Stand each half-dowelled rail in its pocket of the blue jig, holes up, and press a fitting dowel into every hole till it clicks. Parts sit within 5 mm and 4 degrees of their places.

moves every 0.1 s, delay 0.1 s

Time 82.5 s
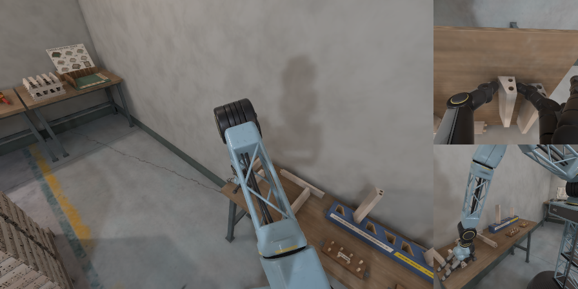C540 R550748446522594527428497570032t500475676i530624657m500530678r470624657e517582376

hold
Rt500505500
R499502501t500505500
R499501501t500505500
Rt500503499m500494499
Rt500514494i500496503m500476492r500495504
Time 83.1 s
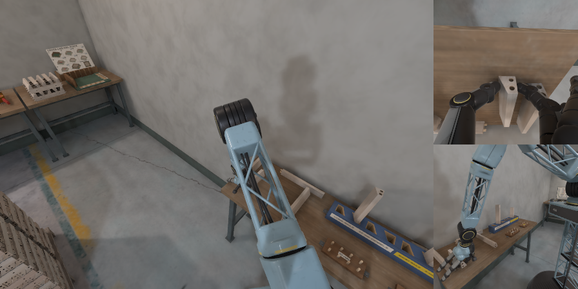C540 R550748446522594527428497569029t500478676i530624657m500530678r470624657e517582376

Rt500524488i500494505m500460482r500493506
Rt500529485i500492506m500455477r500493506
R500500500t500524489i500492506m500461482r500492506
R500498500t500520491i500492506m500467486r500492506
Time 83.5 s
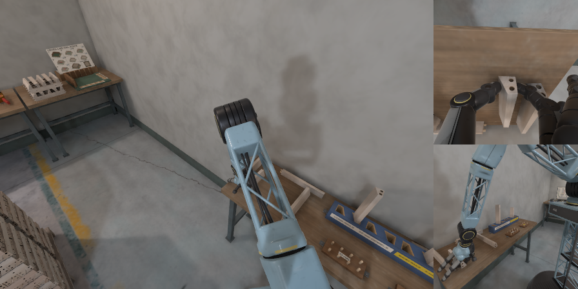C540 R550748446522594528428496569023t500480675i530618662m500527677r470618662e518582376

R501494501499500501500t500517493i500492505m500471489r500492506
R501489502t500511496i500492505m500480494r500492505
R503479504498500503500t500505498i500492505m500489497r500492505
R506465506496501504500t500504499i500492504m500491498r500492505
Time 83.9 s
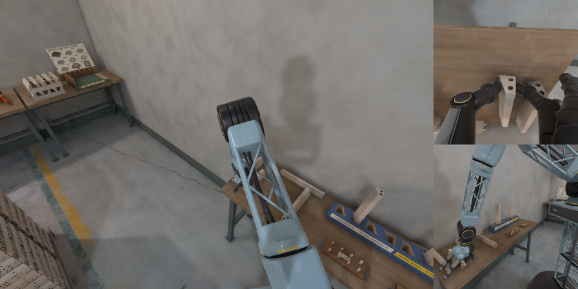C540 R550746446521594527428496569023t500480675i530610667m500526677r470610668e520580376

R511453510494501506500t500505499i500493504r500492505
R514447515493501506500t500506498i500494503m500489497r500492504
R517448519493501507500t500508497m500488496
R520452523493501507500t500508498i500496502m500489497
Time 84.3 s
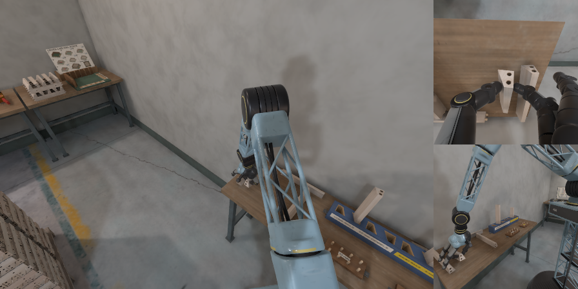C540 R554730450516597520429497570015t500482674i530601672m500521676r470600674e539567373

R525456526492501507500t500507498i500497502m500491497r500496501
R527461529492501507500t500496503i500525484m500506504r500528482
R519477519t500497503m500506504
R508492508t500498503m500504504
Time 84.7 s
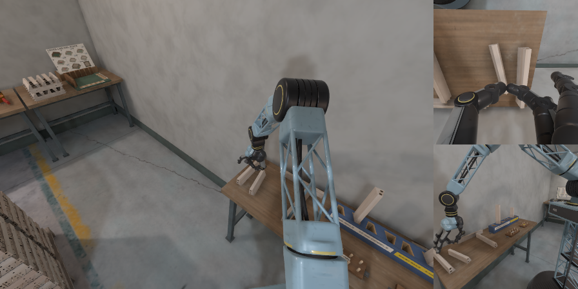C540 R563712459507599510430498571000t500489673i530602672m500512674r470600674e560563370

Rt500502502m500498502
Rt500503501
Rt500504500m500495500
Rt500504500m500494500
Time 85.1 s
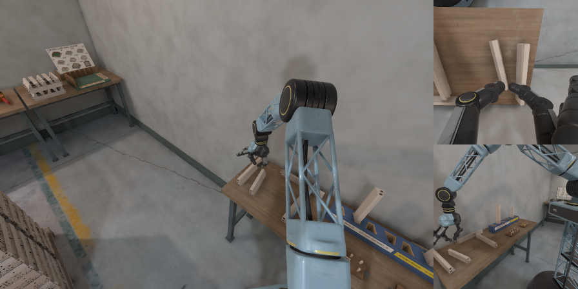C540 R565710461506599509430498572004t500488676i530624657m500515678r470624657e563563370

Rm500494500
R500500499500502500500t500494500m500501500
R500502498501508500500t500490500m500506500
R499504496501516501500t500487499m500510499
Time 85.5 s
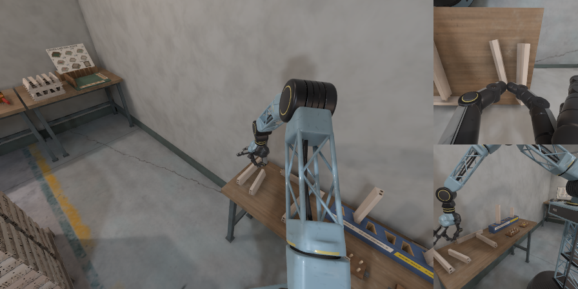C540 R565710461506599509432497573000t500488676i530624657m500512679r470624657e562563370

R497507493502527502500t500487500m500512500
R498509491503535502500t500487500m500512500
R496510490503539502500t500488500m500512500
R496510490503541502500
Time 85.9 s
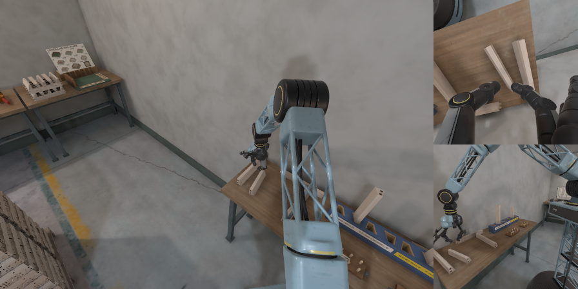C540 R564713458507599510466493594028t500474676i530624657m500525678r470624657e554563371

R497510490503541503500
R497510490504541503500
R497510489504541502500
R496510490504541502500
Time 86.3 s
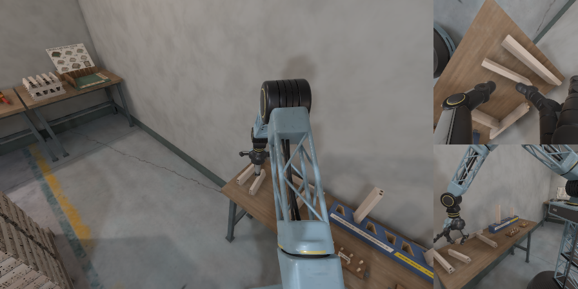C540 R562717454507599510524488596041t500467676i530624657m500531678r470624657e543563371

R497510489504541503500
R498510490504540503500
R497511489504540503500
R496511490504540503500
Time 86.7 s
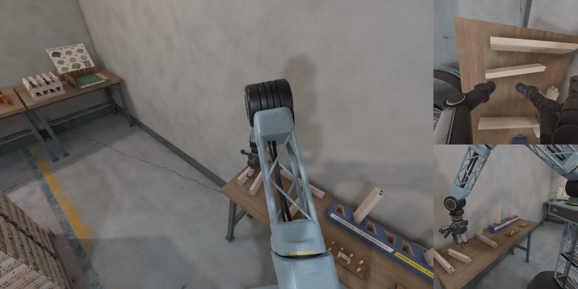C540 R562721451509599511569486571041t500467676i530624657m500531678r470624657e536565371

R497510490505541503500
R498510490505541503500
R496510489505541503500
R496511489504540503500
